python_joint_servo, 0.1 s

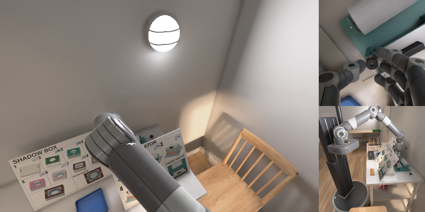R joints -55 60 -30 80 19 57 97, 583 375 100, 1 -1 -100, -12 -99 0, 27, tips 0 -24 176, 30 16 176, 0 27 179, -30 17 176. Torso joints 858. Base. Camera 25 156 937, 77 -1 -64, -1 -100 0
arm.servo_j([-0.954, 1.040, -0.518, 1.403, 0.325, 0.997, 1.685])
arm.gripper.move(0.027)
arm.move_thumb(0.000, -0.024, 0.176)
arm.move_index(0.030, 0.016, 0.176)
arm.move_middle(0.000, 0.027, 0.179)
arm.move_ring(-0.030, 0.017, 0.176)
torso.move(0.858)
base.move(0.000, 0.000, 0.000)

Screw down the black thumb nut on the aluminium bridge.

arm.servo_j([-0.873, 1.009, -0.391, 1.397, 0.193, 0.966, 1.270])
arm.gripper.move(0.032)
arm.move_thumb(0.000, -0.029, 0.176)
arm.move_index(0.030, 0.025, 0.178)
arm.move_ring(-0.030, 0.024, 0.178)
